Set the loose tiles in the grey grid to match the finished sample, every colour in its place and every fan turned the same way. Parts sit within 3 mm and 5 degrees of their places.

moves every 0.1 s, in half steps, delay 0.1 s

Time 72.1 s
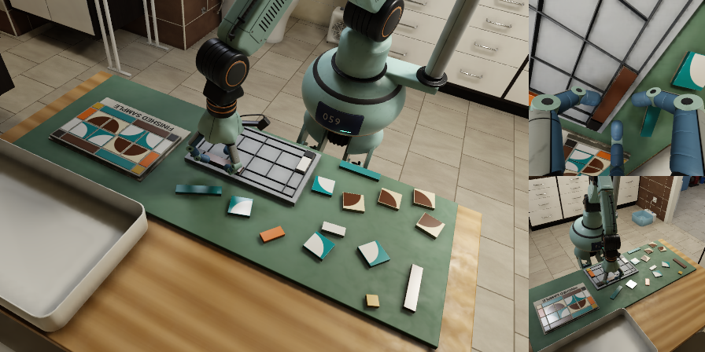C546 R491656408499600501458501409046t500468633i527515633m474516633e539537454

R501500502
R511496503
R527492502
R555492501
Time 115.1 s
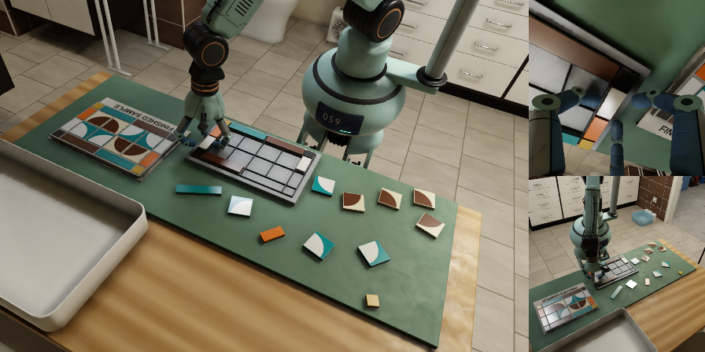C546 R479659427497600497410499544045t500468633i526515632m474515632e534535463

R500490500t500501500m499500500
R500466500
R500446500
R501460502
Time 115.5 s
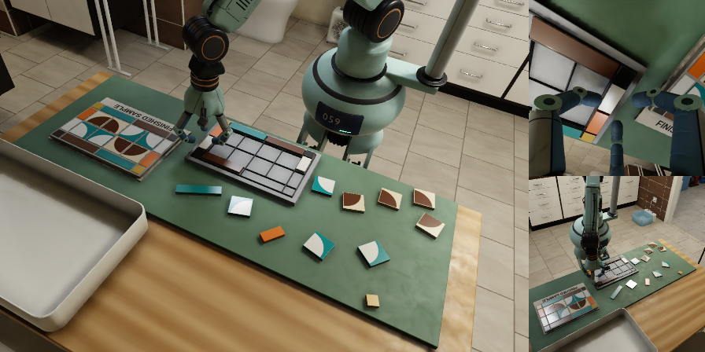C546 R479652427497600496410499544045t500469633i527515633m474515632e536532465

R500484500
hold
hold
hold
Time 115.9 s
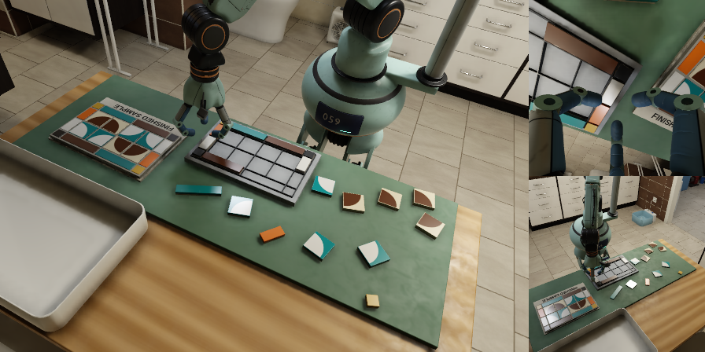C546 R479650427497600497410499544045t500469633i527515633m473515632e537531466

B500505500
B499513499
B499521499
B499524499
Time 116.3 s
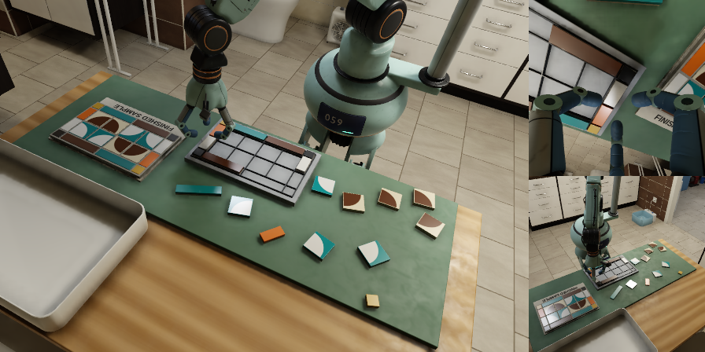C546 R483650426497600497410499544045t500469633i527515633m473515632e542531464

B499520499
R498502501 B499511499
hold
hold
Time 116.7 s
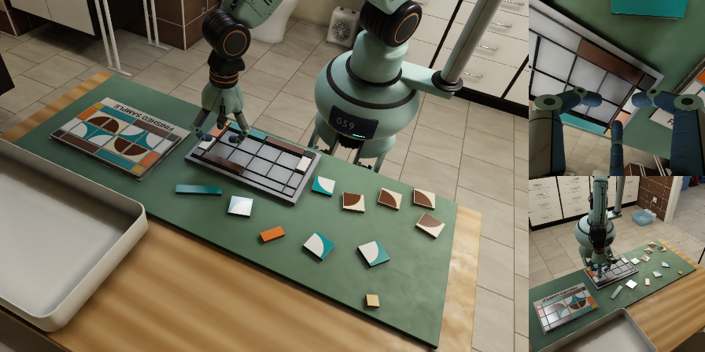C546 R489650424497600497410499544045t500469633i527515633m473515632e547531462

hold
hold
hold
hold
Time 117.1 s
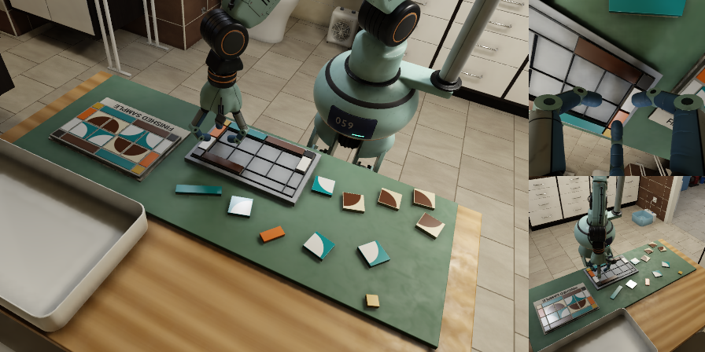C546 R489650424497600497410499544045t500469633i527515633m473515632e547531462

hold
R508500490500498500500t500499500i499499499m501499499
R520500476t500502499i496498498m504498498
R537502453500494500500t500499500i499500500m501500500
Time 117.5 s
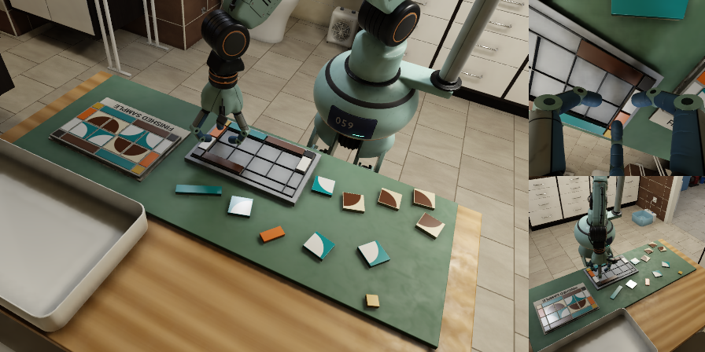C546 R490650423497600497410499544045t500469633i526515632m474515632e547531462

R553504434502492499500t500502499i497498499m503498499
R567504418502490499500t500503498i495497498m505497498
R575504409500490500500t500502500i500500501m500500501
R577504405500490500500
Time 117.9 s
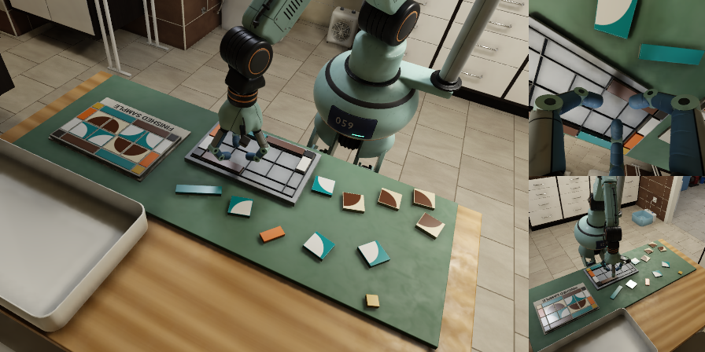C546 R505651405497600498407499537036t500472631i522512631m478513630e553532454

R577504405502490499500
R577506405501490497500
R577506405499490498500
R577504405499490498500
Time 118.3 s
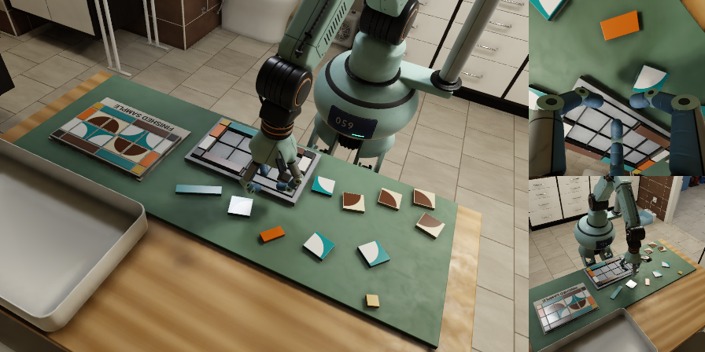C546 R522652384498600499405499530040t500471632i524514633m476514632e559536444

R577502405499490498500
R577504405499490498500
R576506406500490500500
R577506405502488499500
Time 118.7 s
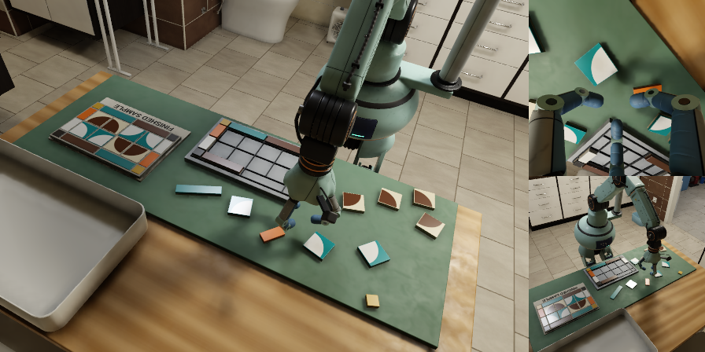C546 R539653363498600499403499523041t500471632i524514633m476514632e566544433

R576504406501490497500
R576504406499490498500
R575504409499490498500
R569506415499490498500
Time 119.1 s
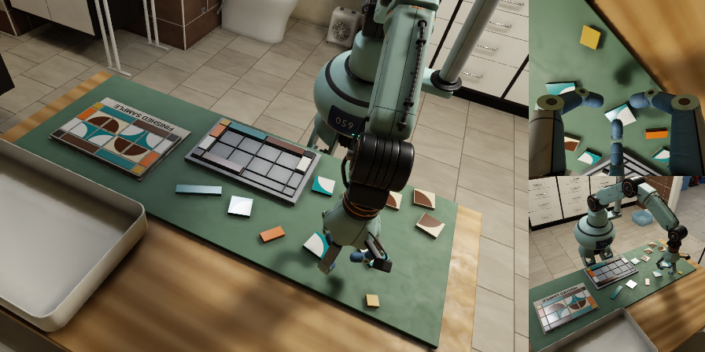C546 R556654343500600500401500515041t500471632i524514633m476514632e573558422

R560510425499490498500
R543522445
R525528468498496501500
R510520486
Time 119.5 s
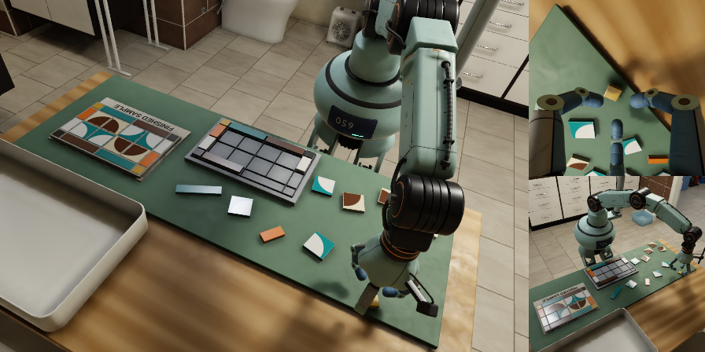C546 R565657332500600501401500510041t500471632i524514633m476514632e577570415

hold
R500500500499500498500
hold
hold
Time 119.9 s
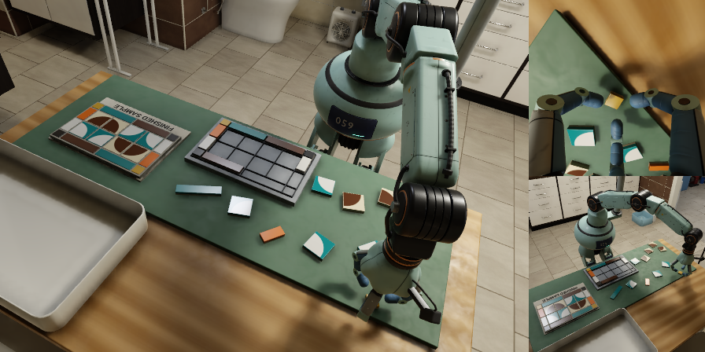C546 R566659331500600500400500509041t500471632i524514633m476514632e578573414

R500514500500494500500
R500526500500490500500
R498524501
R498516501
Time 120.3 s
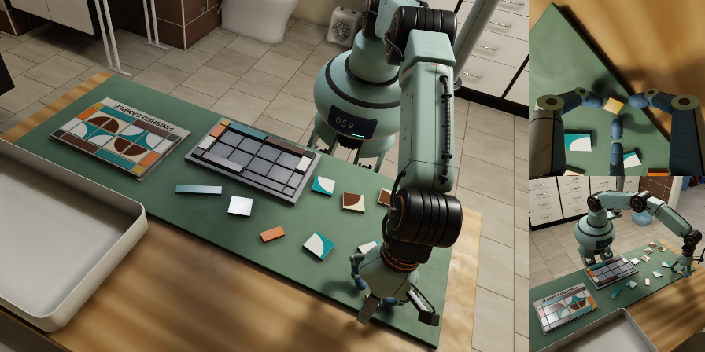C546 R566663331500600500400500505041t500471632i524514633m476514632e577575413

R500506500
hold
hold
R500502500
R500504500
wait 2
R500500500t500505500i496498500m504498500
R500496500
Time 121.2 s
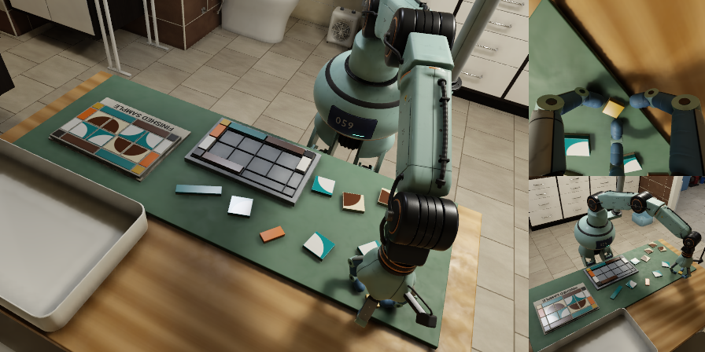C546 R566664331500600500400500505040t500472632i524514632m476514632e577575413

Ri496498500m504498500
Rt500503500i496498500m504498500
Rt500503500i496498500m504498500
Ri496498500m504498500
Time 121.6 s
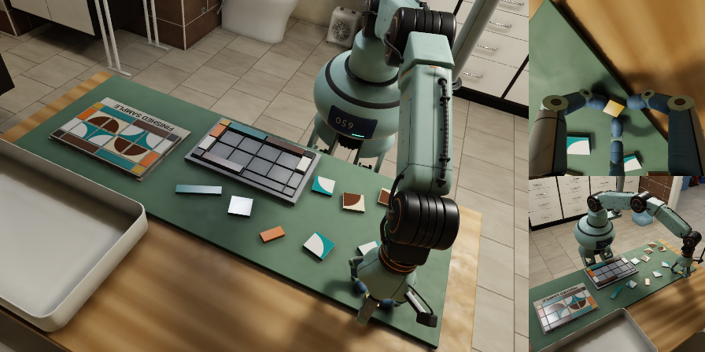C546 R566663331500600500400500505030t500477632i519511632m481512632e577575413

Rt500503500i496497500m504497500
Rt500499500i496497500m499500500
Rt500501499i497498498m503498498
Rt500505497i493496495m507496495
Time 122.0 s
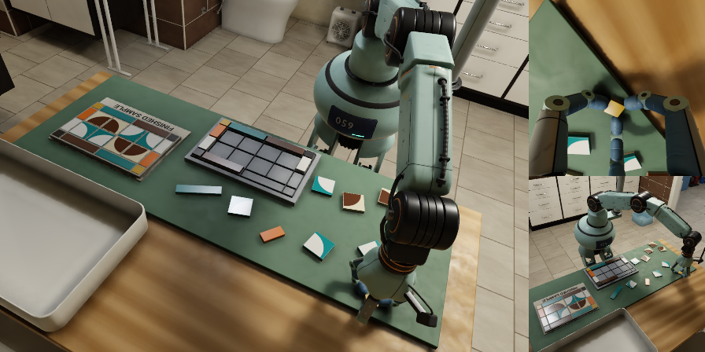C546 R566663331500600500400500505025t500478633i517509633m482510633e577575413

Rm508496495
hold
hold
hold
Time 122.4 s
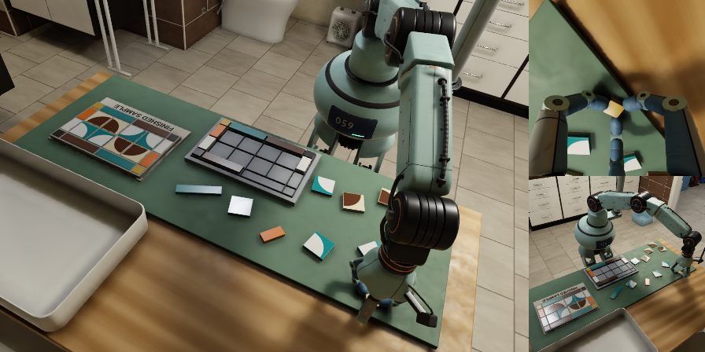C546 R566663331500600500400500505023t500479632i516509632m483510632e577575413

R500494500
R500488500
R501482502
R499474503
R494466513501502502500
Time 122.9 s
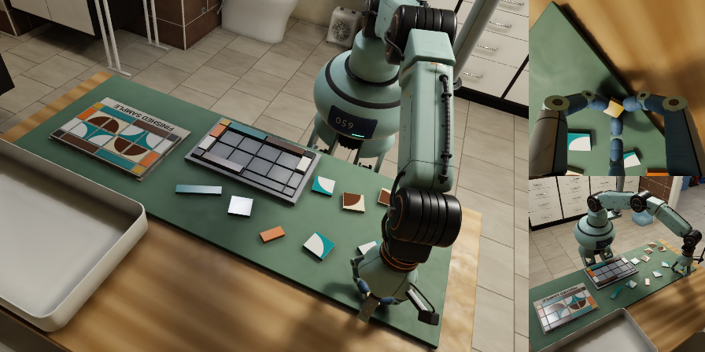C546 R566661331500600500400500505023t500479632i516509632m483510632e577574414

R484462527501504502500
R469470552504510502500
R454482578507516503500
R442492597509518504500
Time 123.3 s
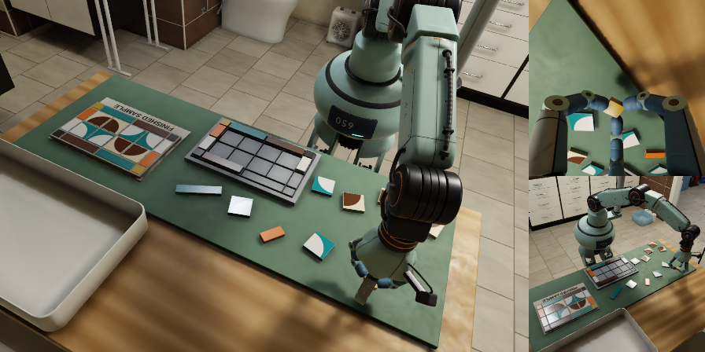C546 R561654339499600502401498511023t500479632i516509632m483510631e575559420

R437496607509518504500t500505497i493497496m507496496
R436500610509518504500t500506496i492496495m508495495
R435500611510516505500i491495494m510494494
R434500609510518505500t500506497
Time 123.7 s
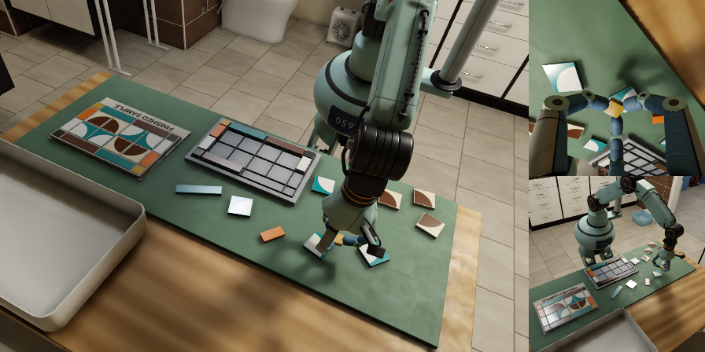C546 R549653360497600507403495522023t500480631i516509632m483510631e570548429

R435500611510518505500
R440500601510516505500m509495495
R448502587509516506500
R462510561508512505500
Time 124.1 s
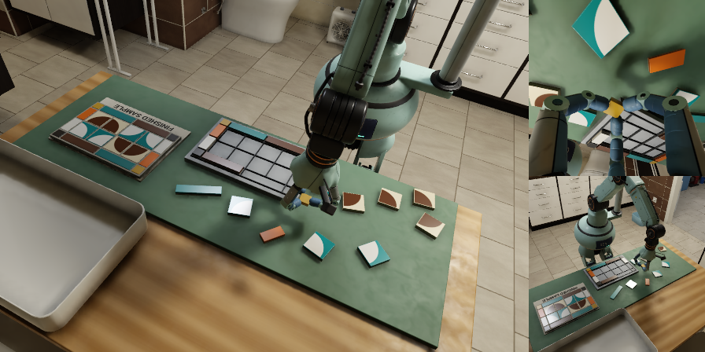C546 R535653383495599514406490534023t500480631i516509631m483509631e565538439

R478516537504508502500
R490514518
hold
hold
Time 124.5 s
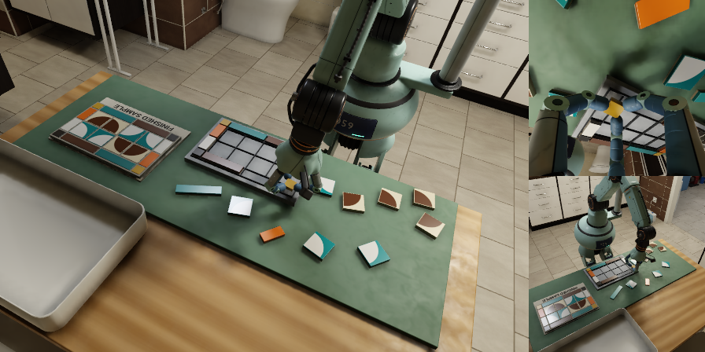C546 R529655393494598517409487540023t500480631i516509631m483509631e563537442

hold
R499508503501502502500
R500516504
R502516503
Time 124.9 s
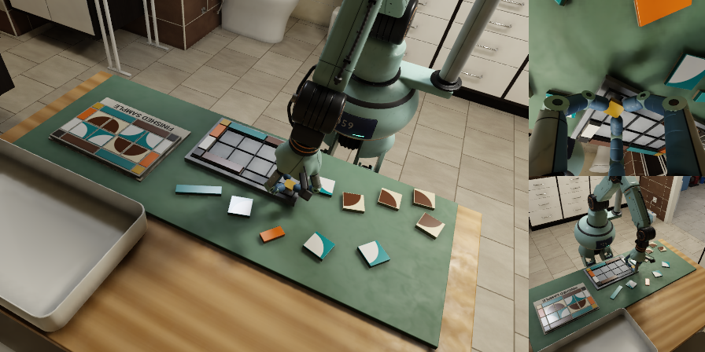C546 R529657393493598517410486540023t500480631i516509631m483509631e563537441

R501512502
R501506497
hold
R501500494
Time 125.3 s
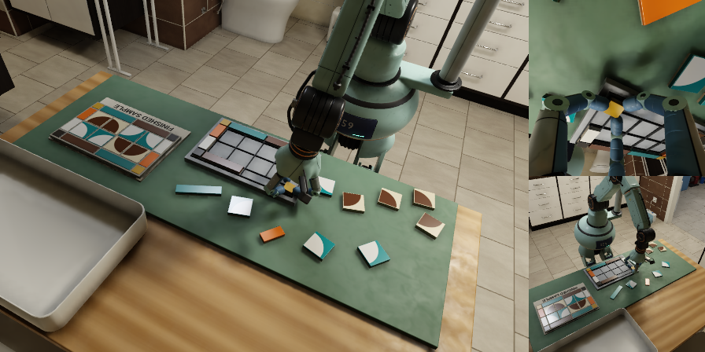C546 R530659393493598517410486540022t500480631i516509631m483509631e563538440

R503500493496500498500
R501502497481500493500
R499504503468500487500
R499502503476500491500
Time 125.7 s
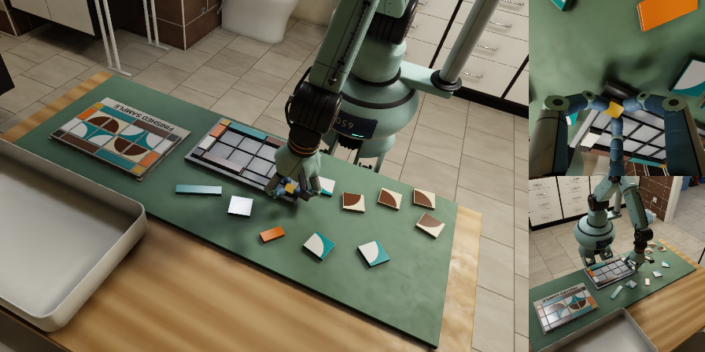C546 R530659392498600505409496541023t500480631i516509631m483510632e562535444

R498500501
hold
hold
Rt500504498i493496496m508496496
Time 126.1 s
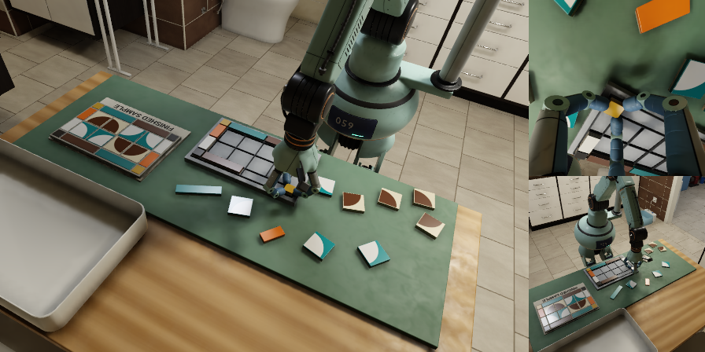C546 R530659392499600501409499542023t500480631i516509631m483510632e561534445

Rt500501499i498499499m503498499
Rt500499500i501500500m499500500
Rt500497500i503502500m497502500
Rt500495501i504503500m496503500
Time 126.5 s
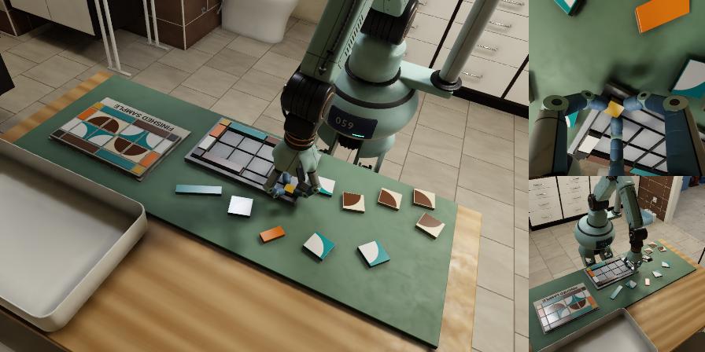C546 R530659392499600501409499542026t500478632i517510632m482510632e561534445

Rt500492500i508505500m493504500
Rt500495500i506504500m495503500
Rt500498500
Ri501501501
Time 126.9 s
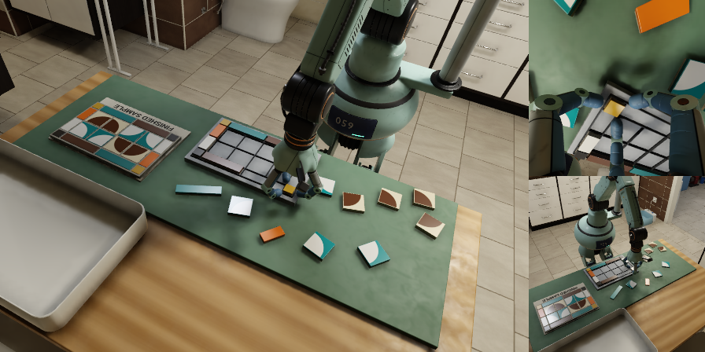C546 R530659392499600501409499542040t500472632i524514632m476514632e561534445

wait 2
R500498500
R500494500m500500501
R500486500
R500480500
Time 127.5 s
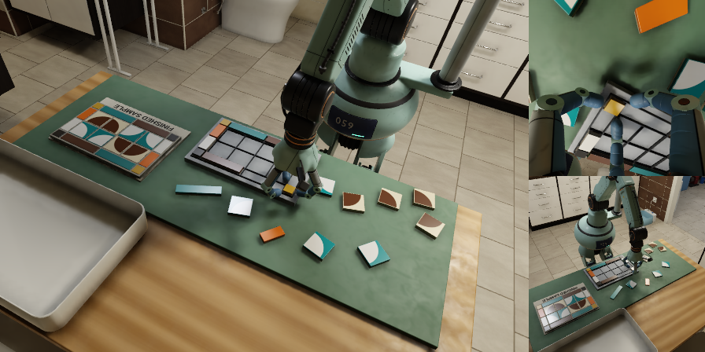C546 R530658392499600501409499542040t500472632i524514633m476514632e561534445

R500484500
hold
hold
hold
R496496486499510498500t500497501i503501500m498501500
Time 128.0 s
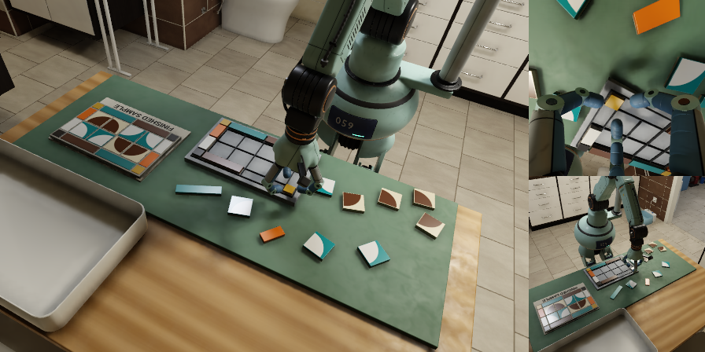C546 R530656392499600501409499542040t500472632i524514633m476514633e562533447

R490492469499522498500
R480494442500542500500t500498500
R473498418498558501500
R469502409498566501500
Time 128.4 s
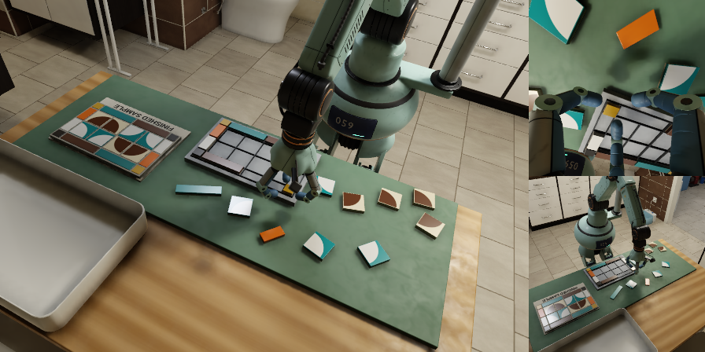C546 R527654383500600501421499561045t500469633i527515633m474515633e560539441

R469504409498566501500
R479518433498548501500
R488528458497528499500
R493520481497514499500
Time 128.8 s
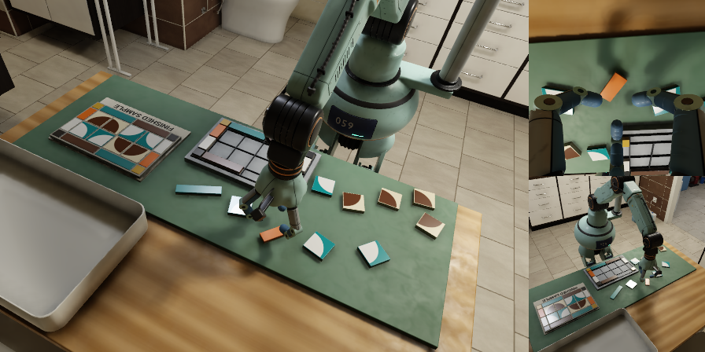C546 R522657366500600501452499588045t500470632i527515633m474515633e556551432

R497506495
R500500500
hold
R500502500
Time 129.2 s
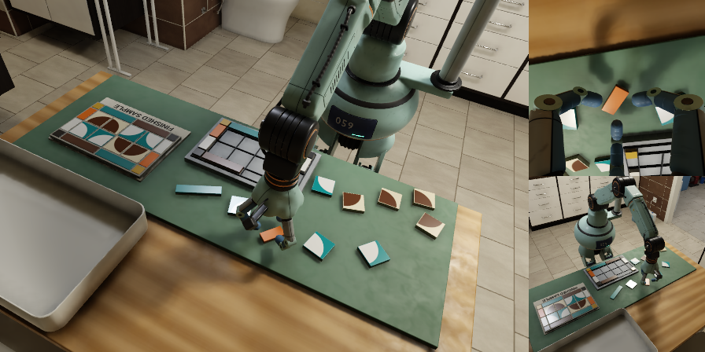C546 R521659365500600500456500590045t500470632i527515633m474515633e556552432

R498514504
R497526507
R498524504
R500516500
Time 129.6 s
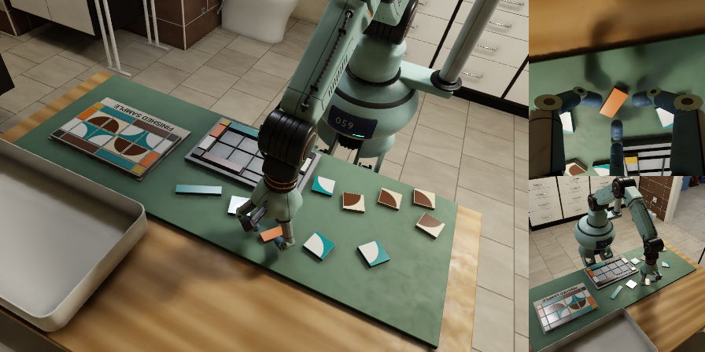C546 R521662366500600500456500590045t500470632i527515633m474515633e555553431

hold
hold
R500498500t500503500i495497500m504497500
R500496500
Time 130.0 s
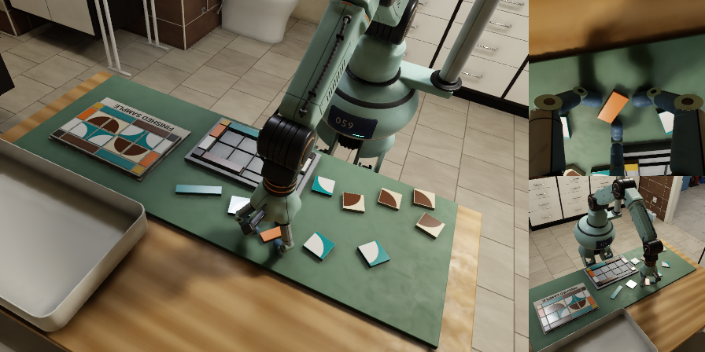C546 R521663366500600500456500590044t500470632i526515633m474515633e555554431

Rt500505500m505497500
Rt500505500i495497500m505498500
Ri495497500m505498500
Rt500503500m505498500
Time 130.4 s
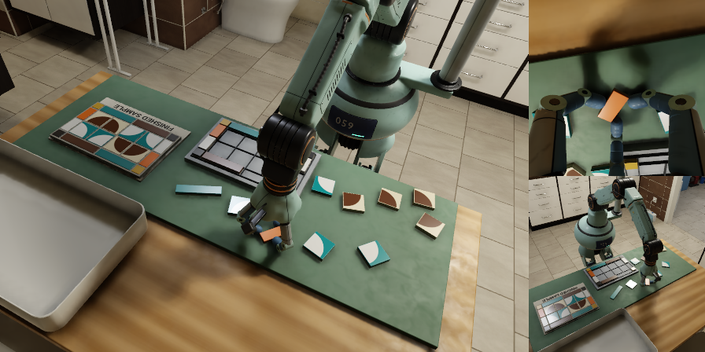C546 R521663366500600500456500590033t500475632i521512633m480512633e555554431

Rt500498500i495497500m502499500
Ri495497500m499500500
Ri495497499
Rt500503499i499499498m503498498
